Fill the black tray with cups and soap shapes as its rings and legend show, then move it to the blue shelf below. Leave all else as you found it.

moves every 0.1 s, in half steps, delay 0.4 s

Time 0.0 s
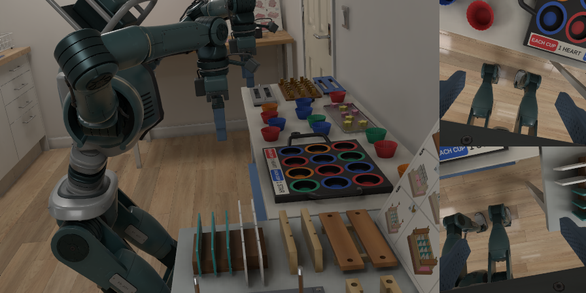C521 R493590506501600500504500400110e441535451 L513583588501600500505500400110e484541656

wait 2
R501500496500502500500
R502498492502506498500
R503496486505508497500
R502496480505510495500e481518486
R503496474507514495500e475520484
R504496472509516496500e474528480
R504496470511518494500e474538478
R505500468513520495500e474544476
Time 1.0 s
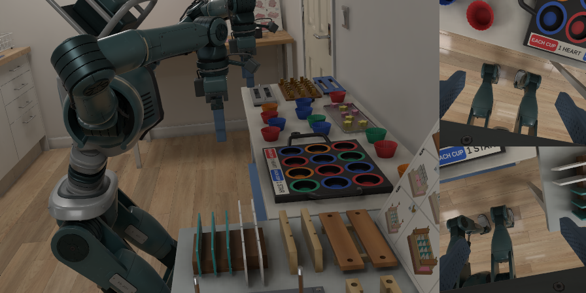C521 R494590504502600502500502400110e440536450 L513583588501600500505500400110e484541656

R506502471513520495500e476548477
R506506473515518495500e480558477
R507510477517518495500e488566479
R510512482519516498500e496568481
R512516490521514498500e503572484
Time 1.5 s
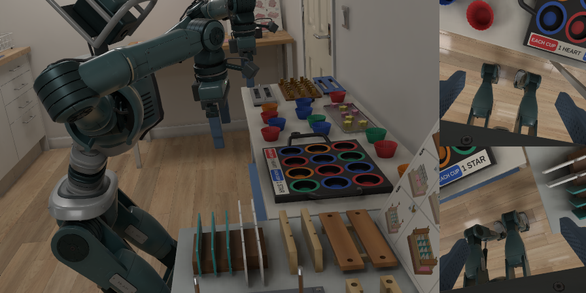C521 R495589496508599512483513402110e433545444 L513583588501600500505500400110e484541656

R516518501520510500500e511576486
R520518512520508500500e528576492
R524520521518504502500e537574500 Le500502500
R526516532516500501500e548568504
R529512545514496501500e563562511
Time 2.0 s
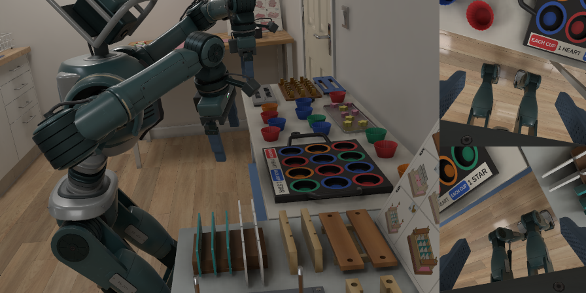C521 R497592491514595528470531410110e430564438 L513583588501600500505500400110e484541656

R531510556512492501500e572554519
R532502562508488500500e577540524
R529498567504486499500e583524532
R525492573498486498500e583510534
R523488574495486497500e582498538
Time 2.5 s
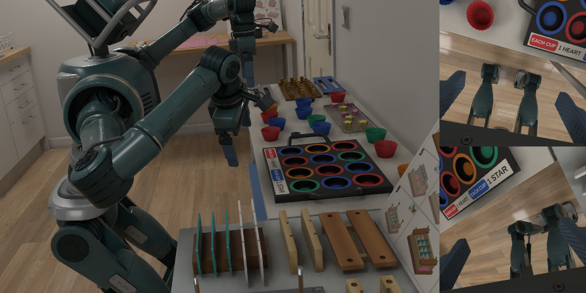C521 R504597500512590542468544416110e442583439 L513583588501600500505500400110e484542656

R519484574491484496500e583486544
R516484571487484495500e576476545
R512482568485486493500e570468547
R509480563484488490500e561460548
R506482557482490490500e554456546
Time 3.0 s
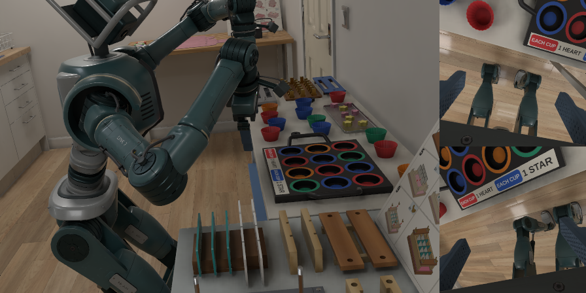C521 R511595519507590544480544412110e464588448 L513583588501600500505500400110e484541656

R505482552480492490500e546454544 Le500502498
R505484546482492490500e540454545
R502484537482492490500e531456539
R500486531484494490500e522456533
R500488527486496489500e517462528
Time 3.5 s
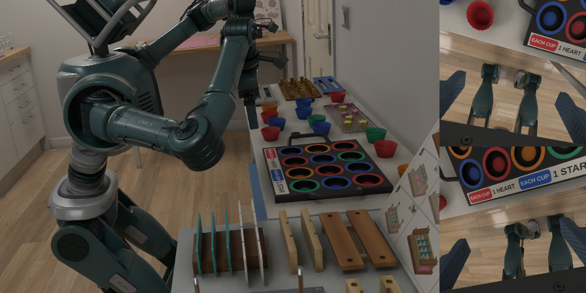C521 R514591536510595529494530405110e482579461 L513583588501600500505500400110e484541656

R502490521488498491500e513468525
R501492515489500494500e510476521
R500494508493500494500e505484513
R501498504e503494507
R500498502e501496504
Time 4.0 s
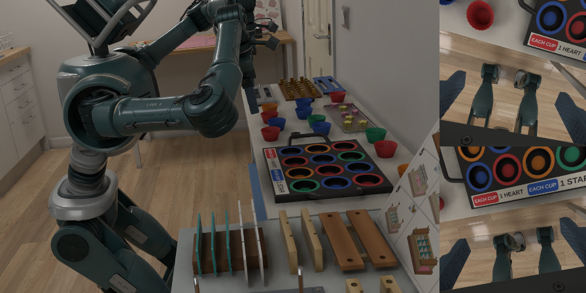C521 R515587545518597515501515401110e490567471 L513583588501600500505500400110e484541656

hold
R500500500
hold
L500500502
R502498500498500500500 L494502519501502496500
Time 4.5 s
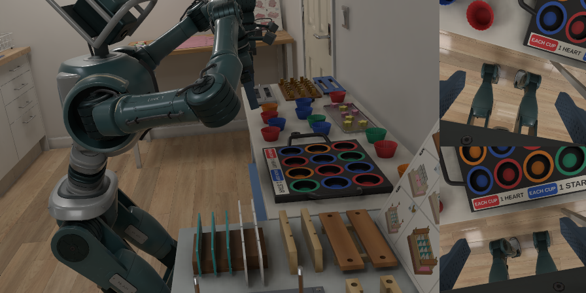C521 R515585547521597510502510401110e491563475 L513583588501600500505500400110e484541656

R503496503496500499500e499484504 L485504542500504492500
R503496505496500499500e495474503 L478504567499504487500
R503496505496500499500e497476505 L472504586499506485500
R505494503496500499500e499482506 L470506594499506485500
R507494504496502499500e498478508 L470506594499506484500
R509494504495502497500e498478508 L468506593499506484500
R507494504495500497500e499478512 L468506595499506484500
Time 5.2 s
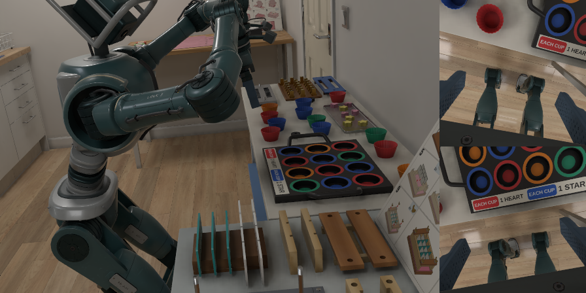C521 R515585548521597509502508400110e491560475 L511584596507600500503500400110e480542666

R507494504494500499500e498478510 L470506596499508484500
R507494504496502499500e498480510 L470506594501508484500
R505494503496502499500e498480510 L468506591501506484500
R505496503496500499500e496480507 L469506589499506485500
R505496503e495482505 L474504574499504487500
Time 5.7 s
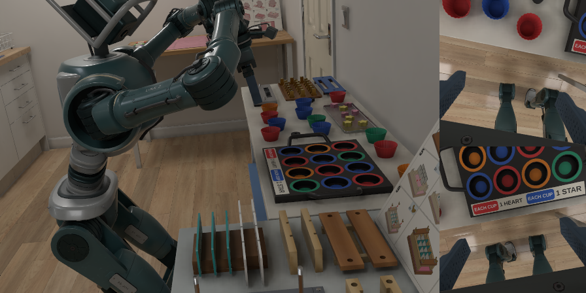C521 R517583549523597504501504400110e491555477 L502585622522597498496499400110e461550690

R503496503498500500500e495484503 L482504556500502490500
L492502529
L498500510
hold
L500500500
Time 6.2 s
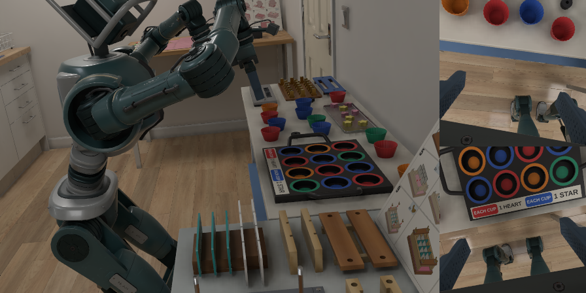C521 R519582550524597501501500400110e490550479 L494587646537593495490499401110e434566705

hold
B501502500
B503505500
L500500500500502500500 B506509499
B508514499
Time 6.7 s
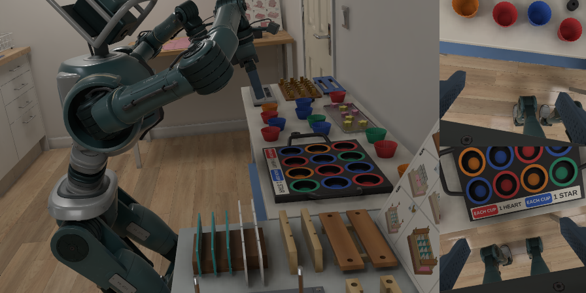C521 R519582550524597500501500400110e489548480 L493587649538592496490500401110e429568706

B510518498
B512521498
B514524498
L502502500 B516527498
B518530497
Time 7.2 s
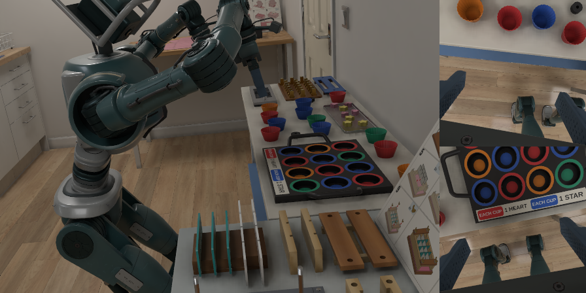C521 R522582554524597500500500400110e491548483 L495587654538592496489500401110e432568709

B519533497
B520535497
R500500500 B521536497
B522537497
B523538497
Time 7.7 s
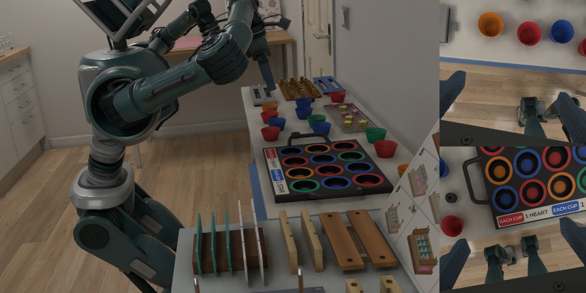C521 R529582568524597500499500400110e498548496 L504587668538592495488500401110e440568723

B523538497
B522538496
B522537496
B522536497
B521535497
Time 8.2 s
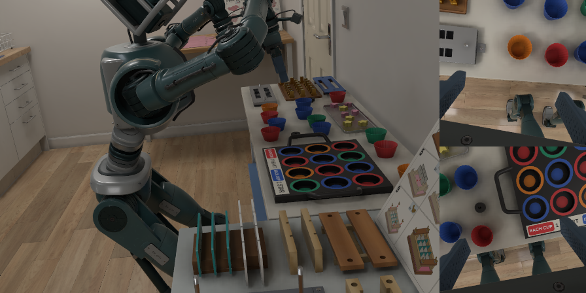C521 R540582587524597500498500400110e508548516 L516587688538592495487500401110e453568743

B519534497
B518531497
B517528498
B515525498
B513522498
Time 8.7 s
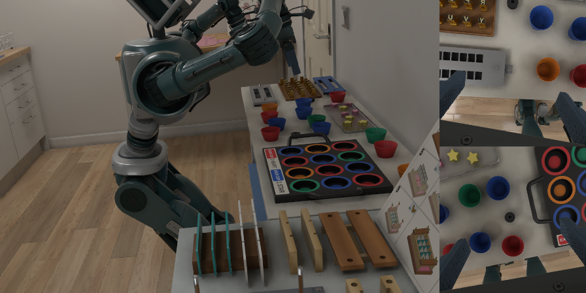C521 R551582606524597499497500400110e518548535 L529587706538592494485500401110e466568763

B511519498
B508515499
B506511499
B504507500
hold
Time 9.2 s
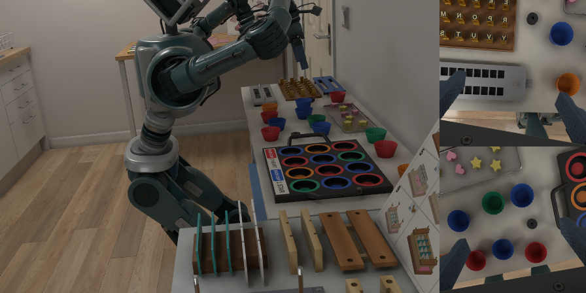C521 R559582619524597499496500400110e526548549 L537587720538592494484500401110e476568778

hold
hold
R512508480500502500500
R527518459500504502500
R542528435501506504500
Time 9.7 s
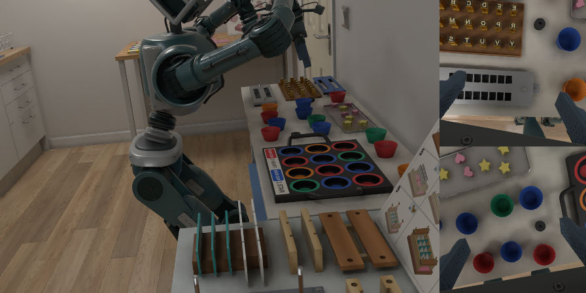C521 R562582623524597499496500400110e529548555 L540587724538592494484500401110e479568783

R551532421501506504500
R555536415501508504500
R553536415501508504500
R553536413501508504500
R555534414501508504500
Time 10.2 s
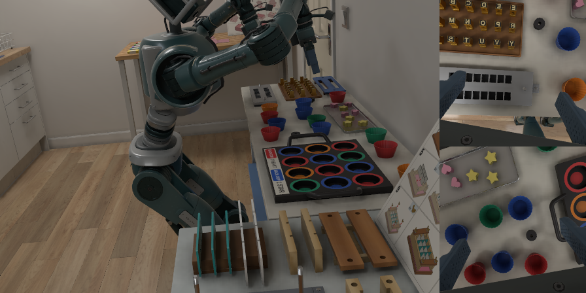C521 R568586613522598499493500400110e527552549 L540587724538592494484500401110e479568783

R557534416500508502500
R555536415500508502500e492514488
R555536415501508504500e495512493
R555536415501508504500
R554540417499508504500
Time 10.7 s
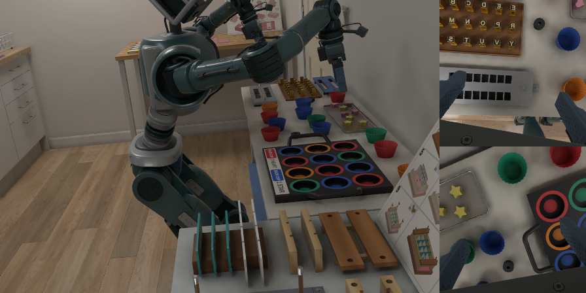C521 R583596589517599498486501401110e522561540 L540587724538592494484500401110e479568783

R551548421500508502500
R545562434502508502500
R535572448502508502500
R520570472500506502500
R508558491500504502500
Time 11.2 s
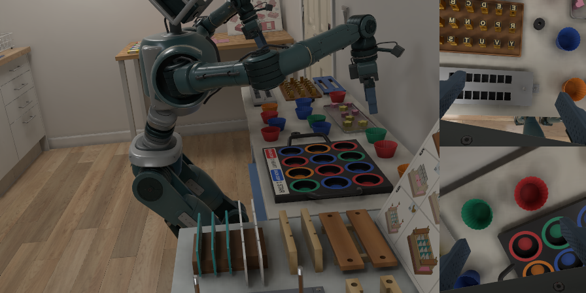C521 R598607566513599497478500402110e522565539 L540587724538592494484500401110e479568783

R502532500
hold
hold
hold
hold
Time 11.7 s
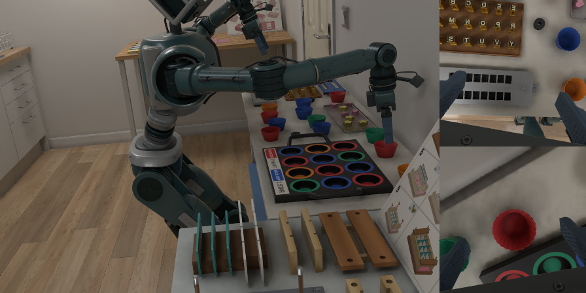C521 R604623557510599497473500404110e525572541 L540587724538592494484500401110e479568783

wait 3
R498516502
R495534503
R494540501
R496534499
R498522500
hold
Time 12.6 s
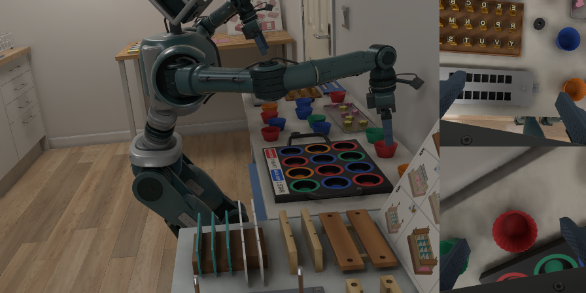C521 R604625557510599497473500404110e525573541 L540587724538592494484500401110e479568783

hold
hold
R500500500500500500460
R500500500500500500460
R500500500500500500460
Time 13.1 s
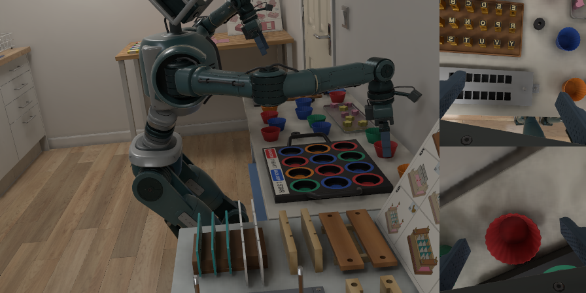C521 R603632557510599497473500404110e525576540 L540587724538592494484500401110e479568783

R500500500500500500460
R500500500500500500460
R500500500500500500468
hold
hold
hold
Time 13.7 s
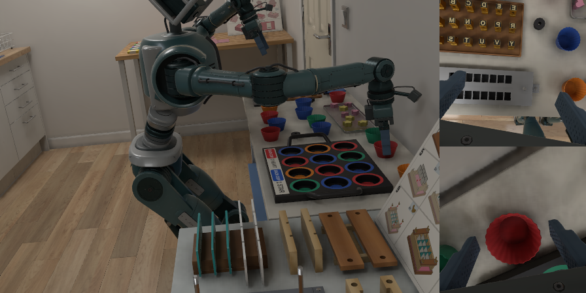C521 R603632557510599497473500404080e525576540 L540587724538592494484500401110e479568783

hold
R500488500
R500466498500500502500
R496448491500502502500
R488442481500508500497
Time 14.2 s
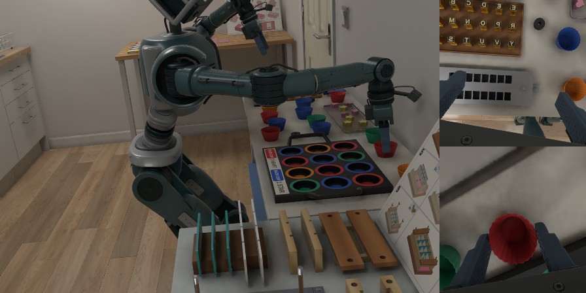C521 R603632557510599497473500404053e525576540 L540587724538592494484500401110e479568783

R478448461500514500500
R468462440500520500500
R458478426500526500500
R454492417500530500500
R451498414500532500500
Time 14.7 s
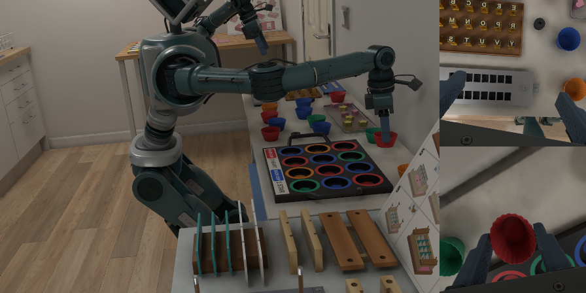C521 R602622555510599497470500404050e524573539 L540587724538592494484500401110e479568783

R451500412500532500500e450496465
R451502412500530502500
R453506414500530502500
R460514428500526500500
R472522449498516500500
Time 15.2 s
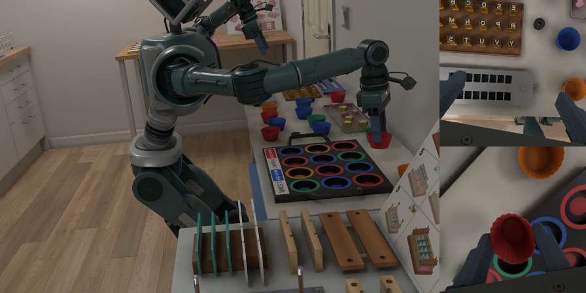C521 R591617535509599495448500415049e512571529 L540587724538592494484500401110e479568783

R483522472498508500500
hold
R498502498
hold
hold
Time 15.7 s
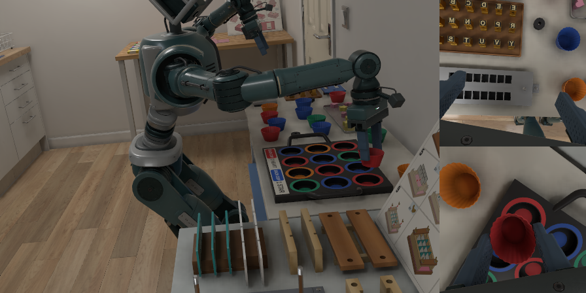C521 R579620515507599493429500429049e501572523 L540587724538592494484500401110e479568783

R496522499
R492542498
R493548496
R498540498
R500524500
hold
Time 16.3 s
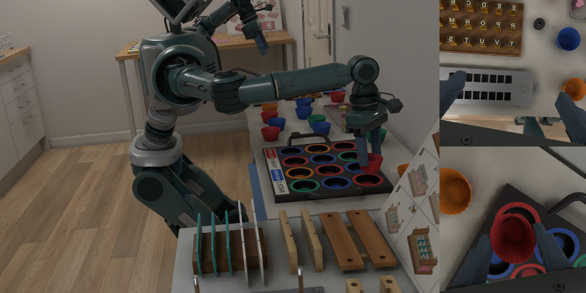C521 R578623513507599492428500430050e500573522 L540587724538592494484500401110e479568783

hold
R500500500502500500540
R500494500502500500540
R502480500500500500540
R508468500498498500540
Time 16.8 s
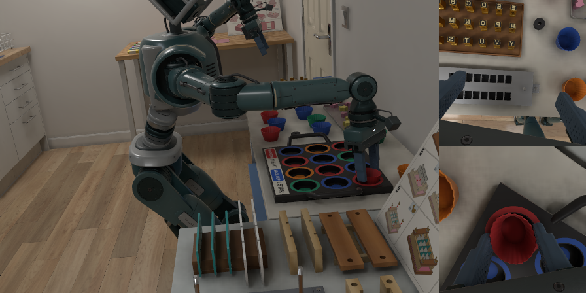C521 R577631513507599492428500430050e499576522 L540587724538592494484500401110e479568783

R526468501497498495536
R546474504493496492500
R565484503487494485500
R575492502482490480500
R579500502480490477500
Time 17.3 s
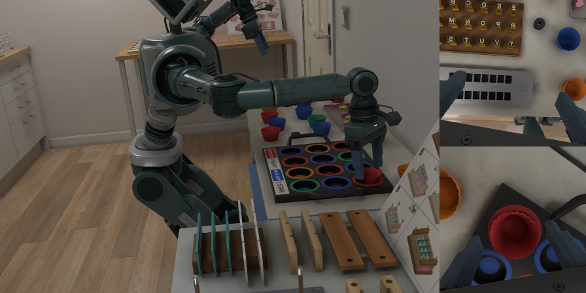C521 R578627513507599492429500430081e500575522 L540587724538592494484500401110e479568783

R577504502480490477500
R561512503485492483500
R542516503490494488500
R522512501
hold
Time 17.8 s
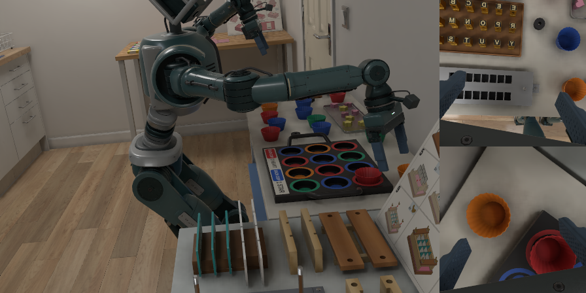C521 R595623514522596481434501425108e509574527 L540587724538592494484500401110e479568783

hold
hold
R496514499498502500460
R492526498498502500460e495502497
R493528496500500502460e496500499
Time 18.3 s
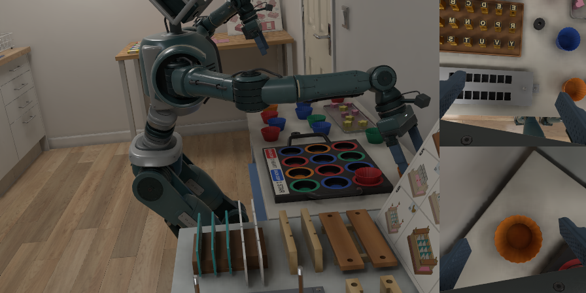C521 R605626514532592475437501422108e513576530 L540587724538592494484500401110e479568783

R497522497500500500460
R500514500500500500460
hold
hold
hold
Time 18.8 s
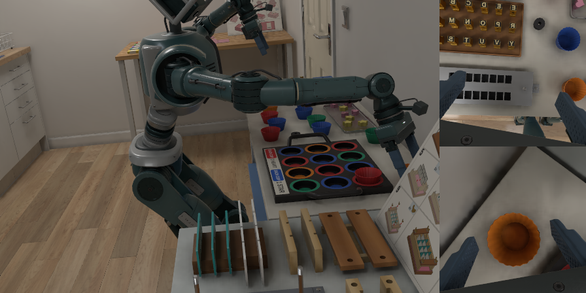C521 R604631514531591474437500423084e512576529 L540587724538592494484500401110e479568783

hold
R500496500
R500478502
R497456503
R487440514
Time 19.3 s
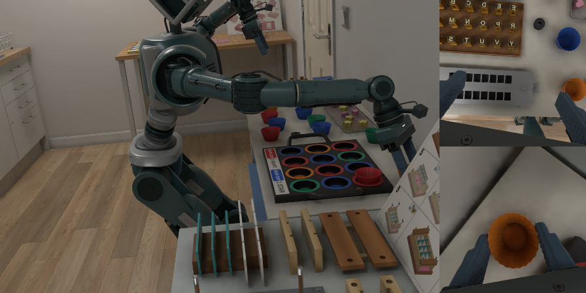C521 R604632514531591474437500423054e512576529 L540587724538592494484500401110e479568783

R476436528500502500497
R461452549500504500500
R448472565500504500500
R440488573500504502500
R437498577500504502500
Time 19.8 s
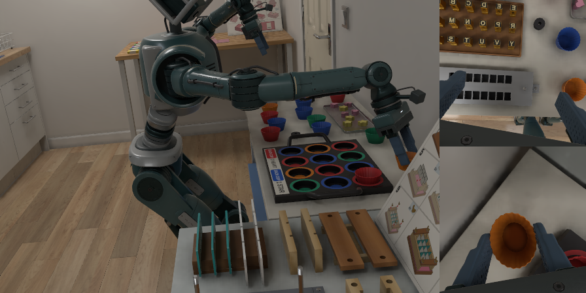C521 R602622516531591474436500423050e511574528 L540587724538592494484500401110e479568783

R439502577500504500500
R439502577500504500500
R436502579500506502500
R438502579
R439502577502504500500
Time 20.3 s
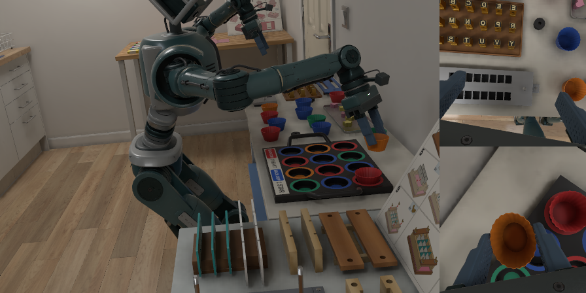C521 R588616534531591473434500425049e502572523 L540587724538592494484500401110e479568783

R437504577502504500500
R439508575500504502500e513490507
R444514572500504502500
R458522554
R473528533502502502500
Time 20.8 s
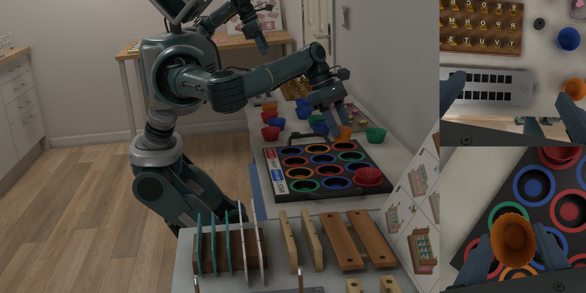C521 R571616555530591471431500428049e498572521 L540587724538592494484500401110e479568783

R489520514
R497508505
hold
hold
R504520501
